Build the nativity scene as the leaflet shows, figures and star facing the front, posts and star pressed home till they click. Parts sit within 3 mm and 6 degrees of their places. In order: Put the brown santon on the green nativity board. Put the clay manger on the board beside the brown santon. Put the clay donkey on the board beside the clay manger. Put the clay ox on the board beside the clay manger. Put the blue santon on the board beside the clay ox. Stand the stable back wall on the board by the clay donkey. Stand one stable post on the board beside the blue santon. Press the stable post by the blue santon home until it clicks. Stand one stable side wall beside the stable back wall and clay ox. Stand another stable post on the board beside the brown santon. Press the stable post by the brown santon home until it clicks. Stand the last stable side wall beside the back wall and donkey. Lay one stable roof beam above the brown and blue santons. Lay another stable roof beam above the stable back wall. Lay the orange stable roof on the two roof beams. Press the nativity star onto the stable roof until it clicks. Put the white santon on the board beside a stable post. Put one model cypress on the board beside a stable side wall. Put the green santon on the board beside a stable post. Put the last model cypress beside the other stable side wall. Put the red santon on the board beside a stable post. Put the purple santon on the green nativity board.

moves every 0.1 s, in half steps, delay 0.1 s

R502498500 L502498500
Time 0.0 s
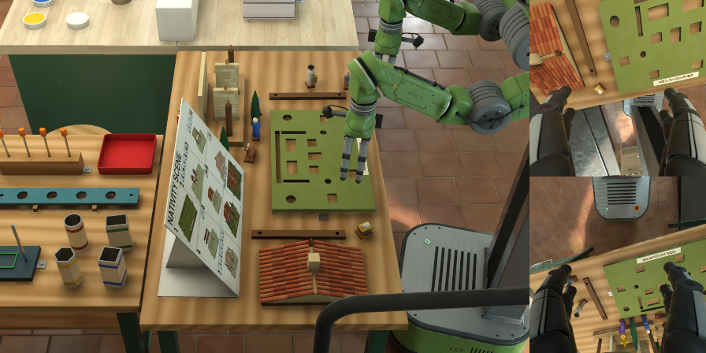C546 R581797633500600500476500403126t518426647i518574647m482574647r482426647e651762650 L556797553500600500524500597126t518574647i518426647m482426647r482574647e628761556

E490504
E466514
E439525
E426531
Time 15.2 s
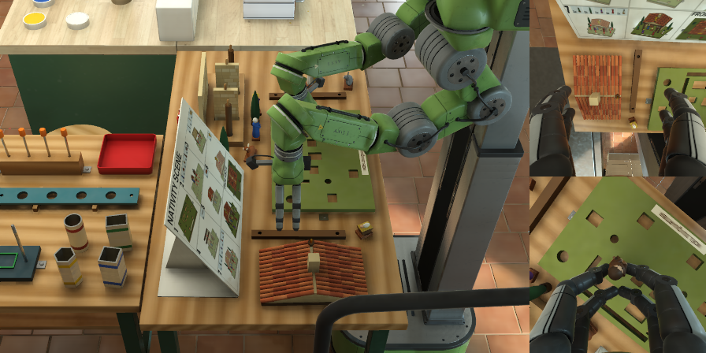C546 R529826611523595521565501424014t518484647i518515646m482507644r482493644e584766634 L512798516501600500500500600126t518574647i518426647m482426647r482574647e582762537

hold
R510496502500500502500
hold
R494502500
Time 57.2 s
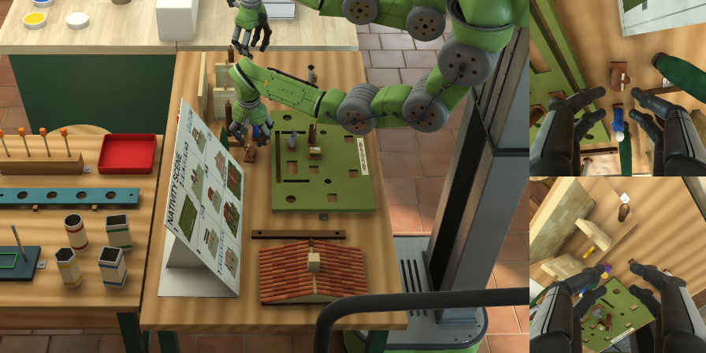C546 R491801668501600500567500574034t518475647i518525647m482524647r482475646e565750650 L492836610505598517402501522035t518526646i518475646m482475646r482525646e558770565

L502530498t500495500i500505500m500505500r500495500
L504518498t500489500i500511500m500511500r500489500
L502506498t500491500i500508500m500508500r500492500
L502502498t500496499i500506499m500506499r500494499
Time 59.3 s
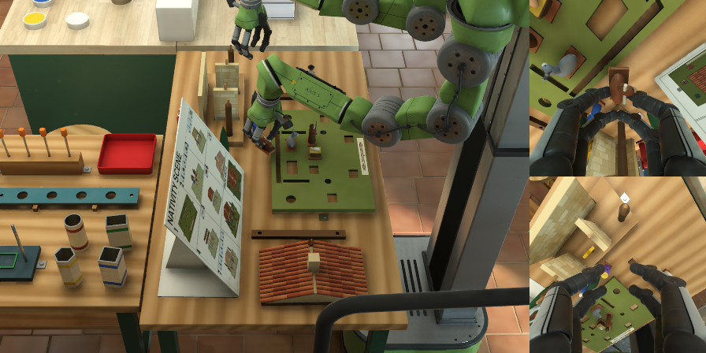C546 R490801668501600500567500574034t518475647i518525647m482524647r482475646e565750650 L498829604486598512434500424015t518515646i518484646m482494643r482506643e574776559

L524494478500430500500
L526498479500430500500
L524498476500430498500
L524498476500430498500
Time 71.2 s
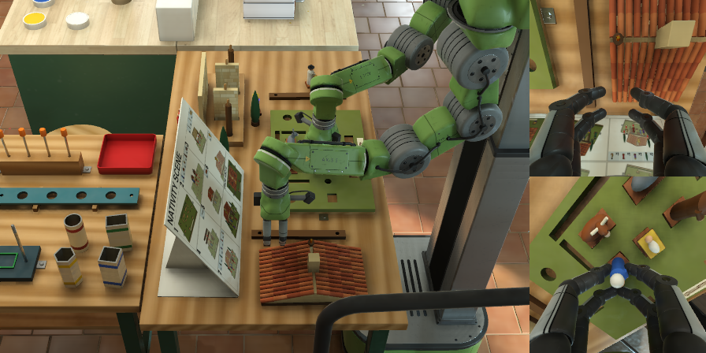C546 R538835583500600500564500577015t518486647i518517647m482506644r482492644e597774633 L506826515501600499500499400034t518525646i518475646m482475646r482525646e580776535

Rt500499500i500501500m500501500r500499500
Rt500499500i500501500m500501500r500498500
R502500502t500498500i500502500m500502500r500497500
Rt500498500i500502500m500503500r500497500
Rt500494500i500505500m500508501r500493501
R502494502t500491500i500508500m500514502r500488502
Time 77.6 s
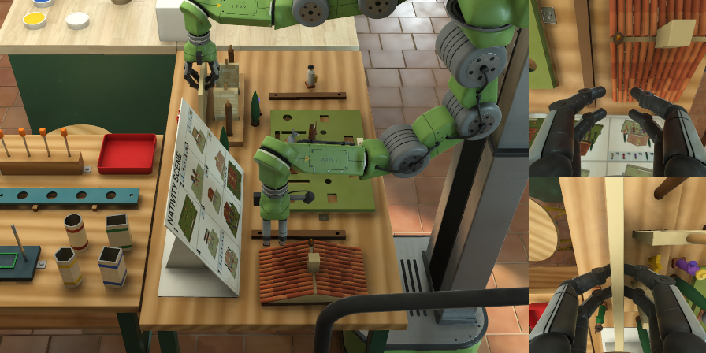C546 R455821654500600500600500501005t518490645i518511645m482511645r482490645e531749647 L506826516501600499500499400034t518525646i518475646m482475646r482525646e580776535

R504404500
R504392498
R504388498
R512400482
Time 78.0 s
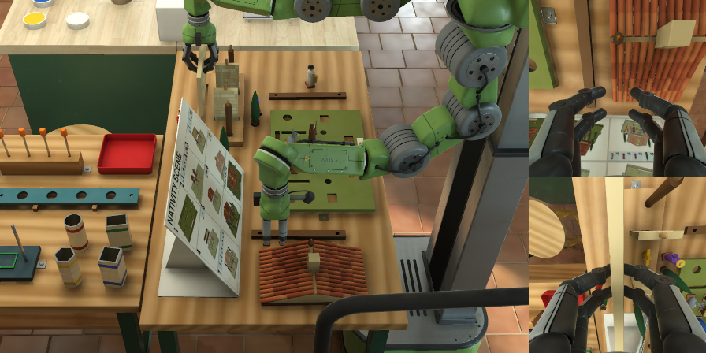C546 R455803654499600500600501501005t518490645i518511645m482511645r482490645e532745647 L506826516501600499500499400034t518525646i518475646m482475646r482525646e580776535

R527424451
R540448421
R546462407
R548470403
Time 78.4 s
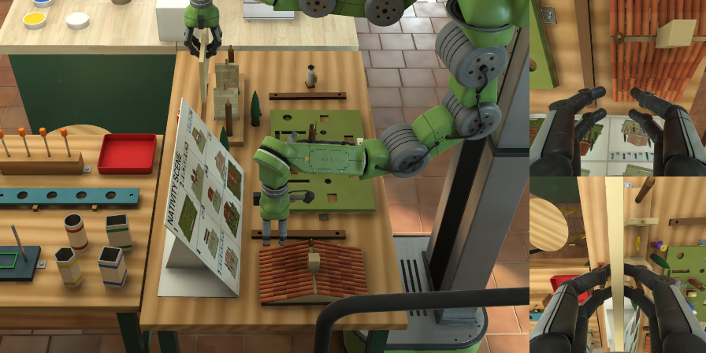C546 R459787645499600500600501501005t518490645i518511645m482511645r482490645e535740643 L506826516501600499500499400034t518525646i518475646m482475646r482525646e580776535

R548472403
R550476405
R556480409e537486461 Le496502500
R568494419e551488469 Le496504500
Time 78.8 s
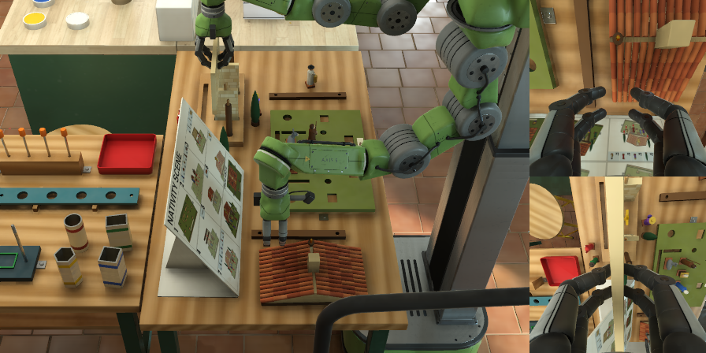C546 R468781625499600500600501501005t518490645i518511645m482511645r482490645e542741633 L506826515501600499500499400034t518525646i518475646m482475646r482525646e580776535

R585510438
R597524454
R601528462
R597528462500498496500
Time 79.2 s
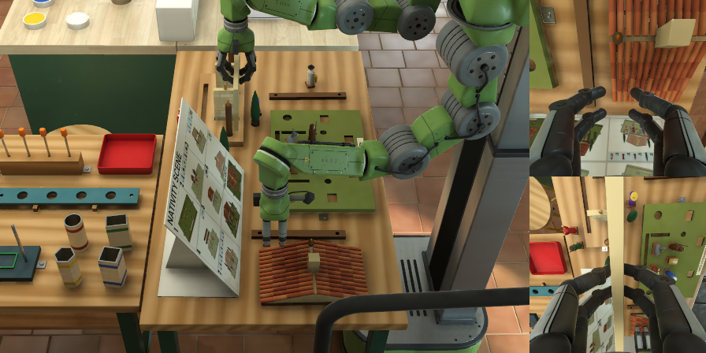C546 R484783611499600500600501500005t518490645i518511645m482511645r482490645e557744628 L506826515501600499500499400034t518525646i518475646m482475646r482525646e580776535

R589528464
R577524468
R565522475
R548528481
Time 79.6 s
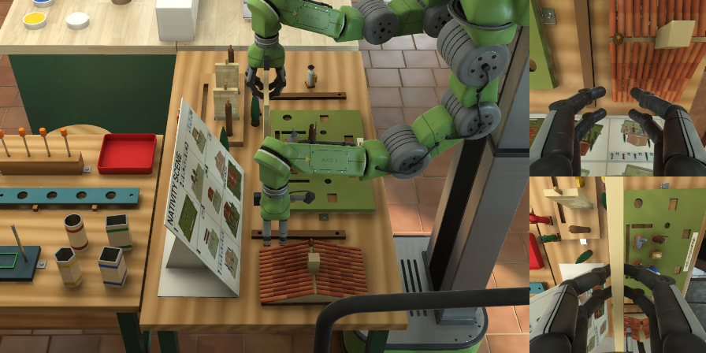C546 R502789603500600500600500501005t518490645i518511645m482511645r482490644e572750628 L506826516501600499500499400034t518525646i518475646m482475646r482525646e580776535

R534548489e524532504
R520568494e518542504 Le498502500
R510584498
R502582500
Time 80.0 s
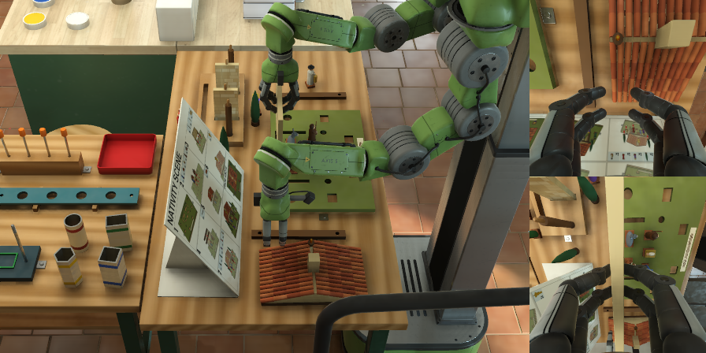C546 R510799600501600500600499501005t518490645i518511645m482511645r482490645e578757629 L506826515501600499500499400034t518525646i518475646m482475646r482525646e580777535

R502570502498500500500
R502546502
hold
R502502500
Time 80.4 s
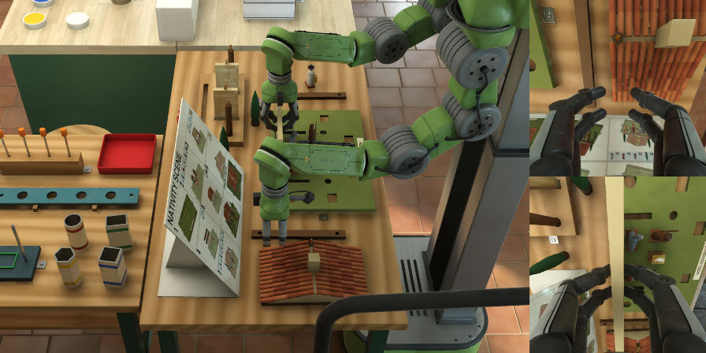C546 R510814600501600500600499501005t518490645i518511645m482511645r482490645e579766629 L506826516501600499500499400034t518525646i518475646m482475646r482525646e580777535

hold
hold
R502496502
hold
R502502502t500523487i500466477
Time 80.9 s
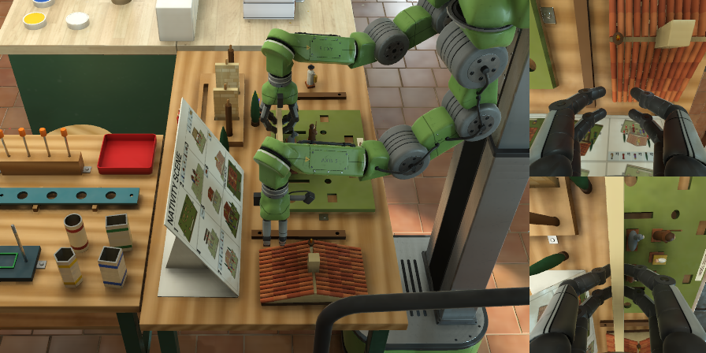C546 R510814600501600500600499501005t518490645i518511645m482511645r482490644e579767629 L506826515501600499500499400034t518525646i518475646m482475646r482525646e580777535

R500506502
R500506502
hold
hold
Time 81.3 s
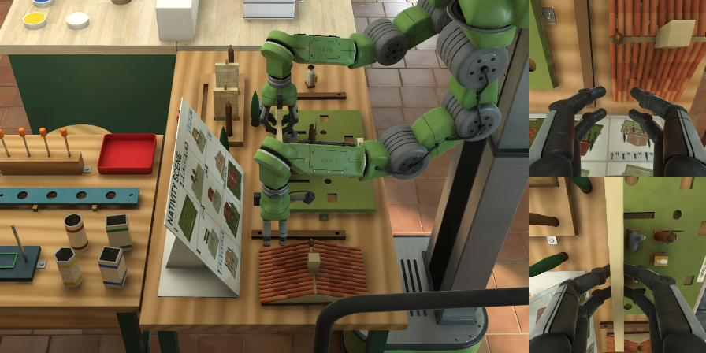C546 R510816600501600500600499501005t518490645i518511644m482511645r482490645e579767629 L506826515501600499500499400034t518525646i518475646m482475646r482525646e580777535

R502498500500500502500
hold
hold
hold
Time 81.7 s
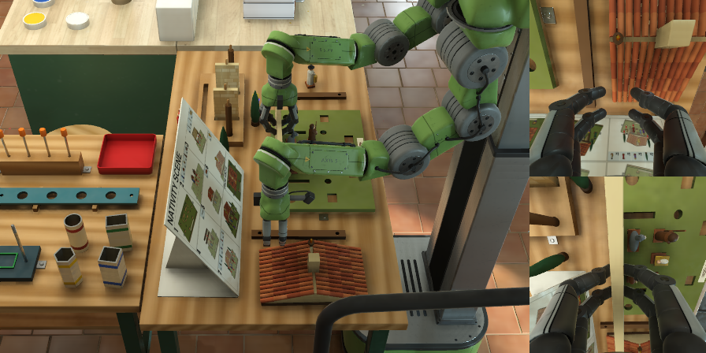C546 R510816600500600500600500501005t518490645i518511644m482511645r482490645e580768629 L506826515501600499500499400034t518525646i518475646m482475646r482525646e580777535

hold
R500498502
R500500504
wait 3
R504498498500502500500
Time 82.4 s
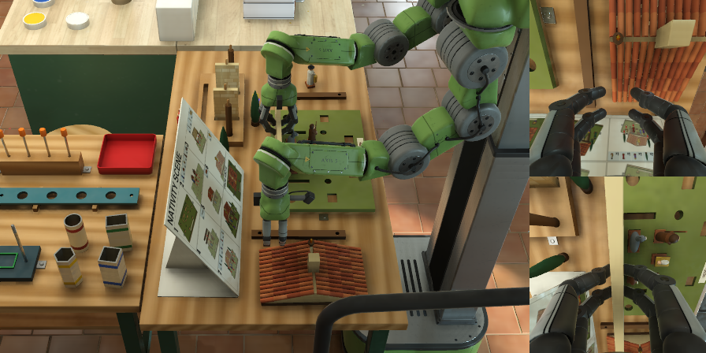C546 R509816600500600500600500501005t518490645i518511644m482511645r482490645e579768629 L506826515501600499500499400034t518525646i518475646m482475646r482525646e580777535

R504500498
R504504498
R502508500
R502510502
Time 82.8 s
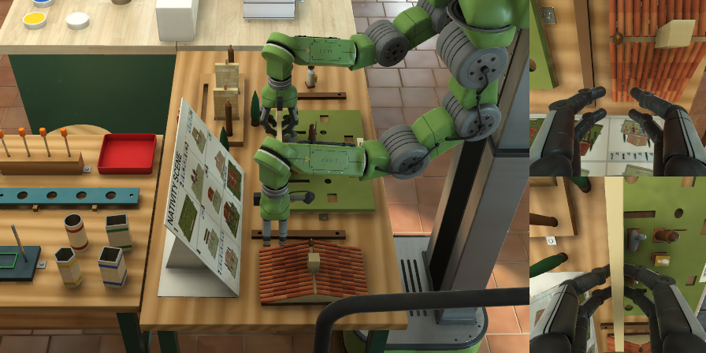C546 R510817600500600500600500500005t518490645i518511644m482511645r482490645e580768629 L506826515501600499500499400034t518525646i518475646m482475646r482525646e580777535

R502510502
R502510502
R502510500
R502510500
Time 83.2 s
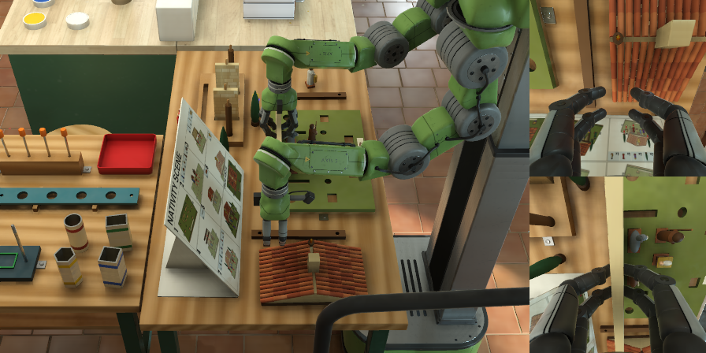C546 R510820600500600500600500500005t518490645i518511644m482511645r482490645e580769629 L506826516501600499500499400034t518525646i518475646m482475646r482525646e580777535

R502510502
R502506502
hold
hold
Rt500512495i500481491m500481491r500519491
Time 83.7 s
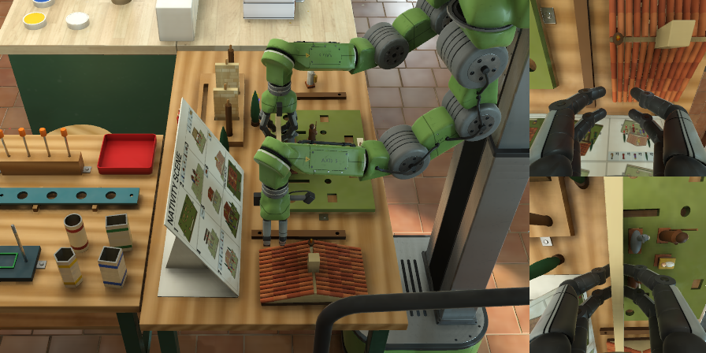C546 R510821600500600500600500500005t518490645i518511644m482511645r482490644e580770629 L506826516501600499500499400034t518525646i518475646m482475646r482525646e580777535

R502500502t500500501i500499500m500499500r500501500
Rt500499500i500501500m500501500r500499500
Rt500499500i500501500m500501500r500499500
Rt500498499i500501500m500501500r500499500
Ri500502500m500502500r500498500
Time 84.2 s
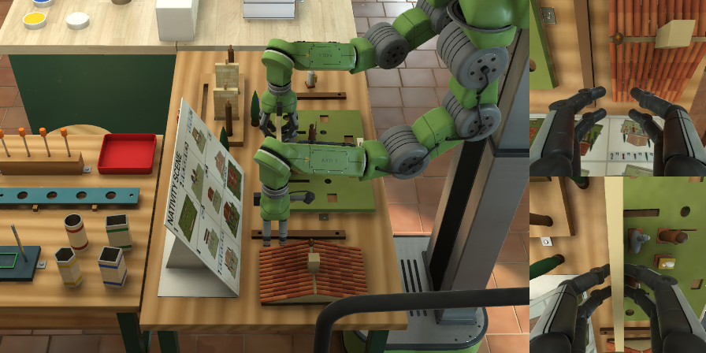C546 R510821600500600500600500500010t518487646i518513645m482513645r482487645e580770629 L506826515501600499500499400034t518525646i518475646m482475646r482525646e580777535

R502498500t500493500i500507500m500507500r500493500
R502494500t500493501i500508501m500508501r500492501
R502476500t500494501i500506501m500506501
R502454502t500497501
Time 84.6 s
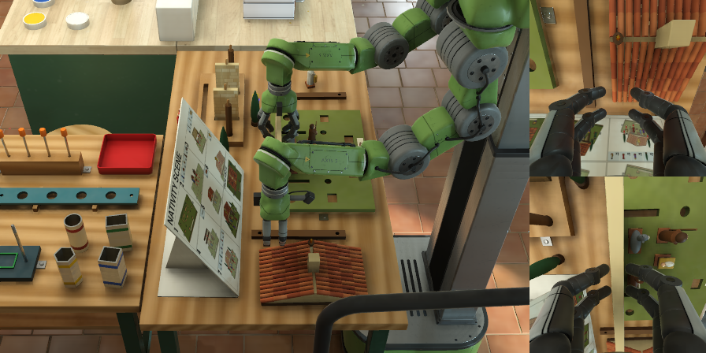C546 R510821600500600500600500500023t518480646i518520646m482520646r482481646e580770629 L506826515501600499500499400034t518525646i518475646m482475646r482525646e580777535

R500428502
R492418506t500498500i500503500m500503500r500497500
R468436517t500498500
R445466529
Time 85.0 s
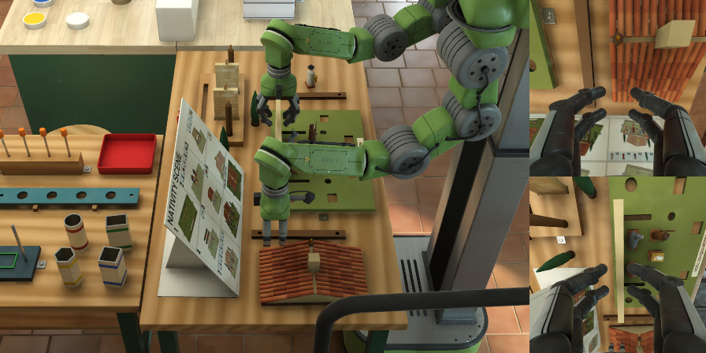C546 R508806601500600500600500500028t518478646i518522646m482522646r482478646e578764629 L506826515501600499500499400034t518525646i518475646m482475646r482525646e580777535

R439496531
R445516529
R458532523
R470542517
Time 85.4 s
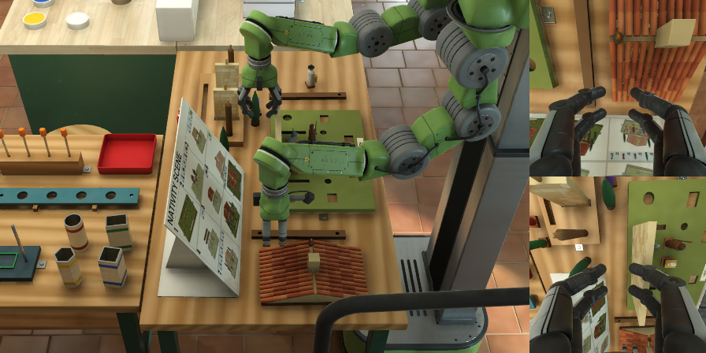C546 R496806607501600500600499500031t518477646i518524646m482524646r482476646e568760629 L506826515501600499500499400034t518525646i518475646m482475646r482525646e580777535

R484546512
R496542506
R502526502
hold
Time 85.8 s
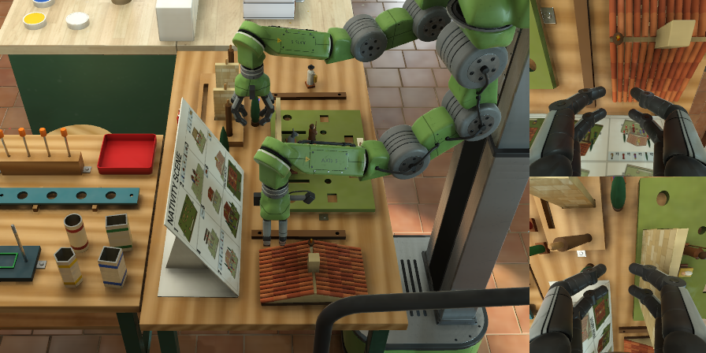C546 R492816609501600500600499500031t518477646i518524646m482524646r482476646e565764629 L506826516501600499500499400034t518525646i518475646m482475646r482525646e580777535

hold
hold
R502490502e498482500 L502488502e498484500
R502474502e498466500 L502472502e498468500
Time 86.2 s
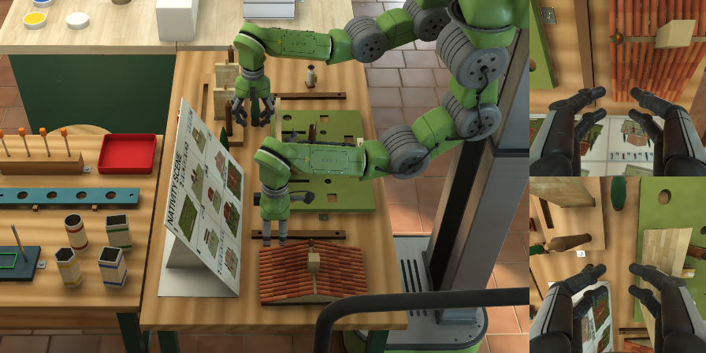C546 R492816609500600500600500500031t518477646i518524646m482524646r482476646e566765629 L506826516501600499500499400034t518525646i518475646m482475646r482525646e580777535

R502456502e498454498 L502456502e498454500
R504448500e498450498 L504448500e498450500
R502444500e496448498 L502444500e496448498
R502450502e496452498 L502450500e496452498
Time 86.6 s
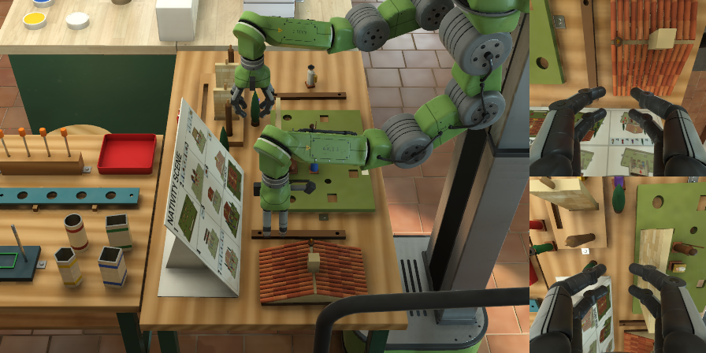C546 R492806609500600500600500500031t518477646i518524646m482524646r482476646e566756629 L506816515501600499500499400034t518525646i518475646m482475646r482525646e580768535

R502460502e498458500 L502460502e498458500
R502476502e498472498 L502476502e498472500
hold
hold
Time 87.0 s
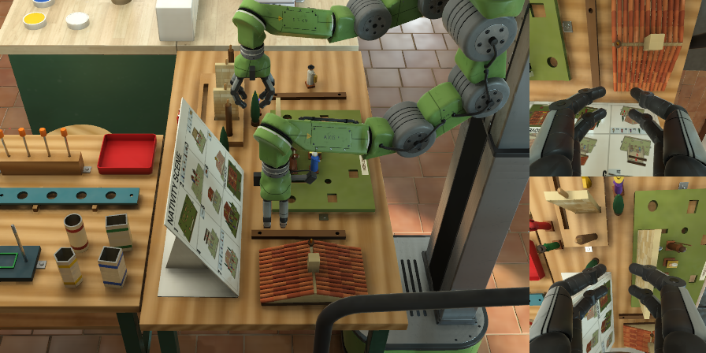C546 R492800609500600500600500500031t518477646i518524646m482524646r482476646e566747629 L506810516501600499500499400034t518525646i518475646m482475646r482525646e580759535

R502498500
hold
hold
R486502510
R466508519
